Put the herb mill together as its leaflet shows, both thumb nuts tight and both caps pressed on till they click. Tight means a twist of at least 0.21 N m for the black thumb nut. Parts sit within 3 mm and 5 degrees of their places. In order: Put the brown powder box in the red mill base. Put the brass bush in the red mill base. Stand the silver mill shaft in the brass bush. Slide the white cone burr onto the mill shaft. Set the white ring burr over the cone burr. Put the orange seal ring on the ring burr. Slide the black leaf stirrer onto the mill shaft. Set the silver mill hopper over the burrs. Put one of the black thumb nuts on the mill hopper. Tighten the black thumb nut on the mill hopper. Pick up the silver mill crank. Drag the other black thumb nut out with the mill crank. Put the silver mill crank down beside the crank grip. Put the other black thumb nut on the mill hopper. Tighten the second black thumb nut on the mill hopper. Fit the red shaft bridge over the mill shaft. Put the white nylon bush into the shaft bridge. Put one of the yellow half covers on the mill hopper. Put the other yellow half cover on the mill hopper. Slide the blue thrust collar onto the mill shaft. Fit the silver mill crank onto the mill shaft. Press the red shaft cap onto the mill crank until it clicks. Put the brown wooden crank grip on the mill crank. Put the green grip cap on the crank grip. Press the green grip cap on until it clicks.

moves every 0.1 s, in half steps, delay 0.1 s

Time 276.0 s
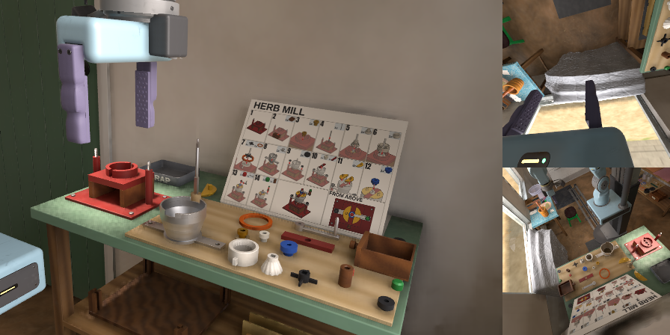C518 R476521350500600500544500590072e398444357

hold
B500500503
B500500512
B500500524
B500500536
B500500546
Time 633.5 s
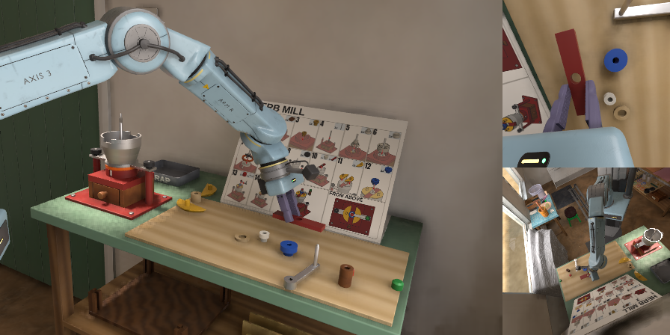C518 R528589454536591477445501416023e454502424

R419442539498538501500
R418444540498538501500
R418444540500538500500
R418446540500538500500
R418450540498540501500
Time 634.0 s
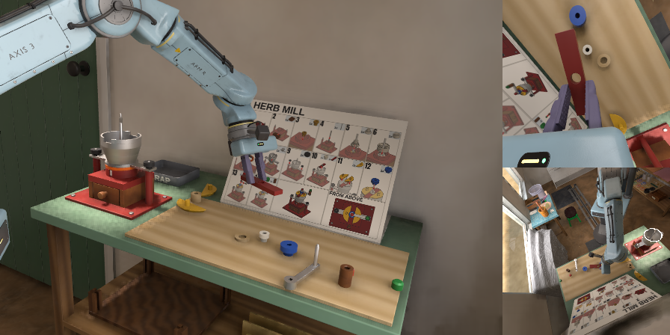C518 R506573464525591467420501440023e440490433

R418454540498538501500
R418454540500538500500
R416456541500538500500
R417460543498538501500
R417462543498538501500
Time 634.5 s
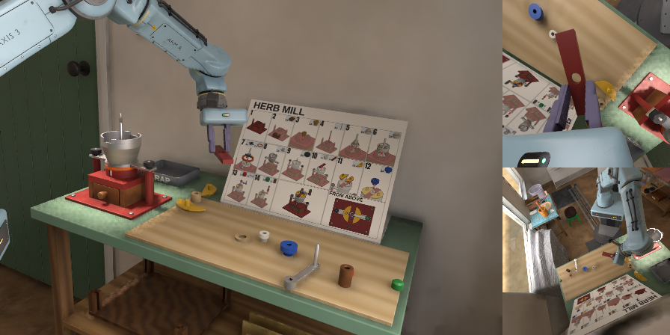C518 R483561475512591460404500472023e427484439

R419464541500538500500
R416466541500538500500
R417468543500538500500
R417470543498538501500
R417472543500538503500
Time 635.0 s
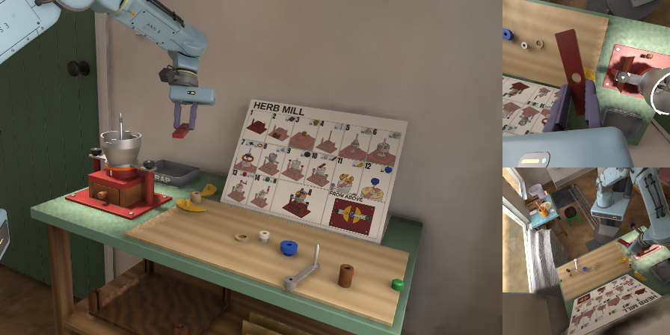C518 R461551487497591458400501508023e417481444

R419476541501536502500
R420478540500536500500
R427480538500532500500
R443486531500526500500
R462492520500518500500e481500511
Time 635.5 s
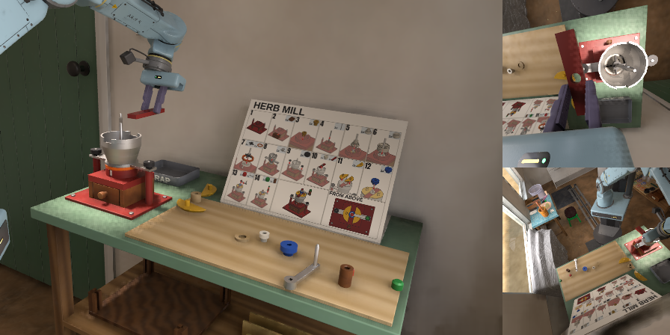C518 R439545497484591462408500540023e409480448

R484496509
R494498502
hold
R500500500
R498500501
R486500508
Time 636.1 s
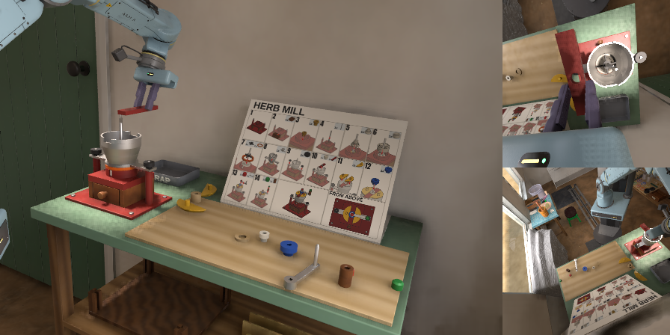C518 R436544499481591462411500545023e406480449

R470500517
R453500527
R443502531
R454510526
R473520514
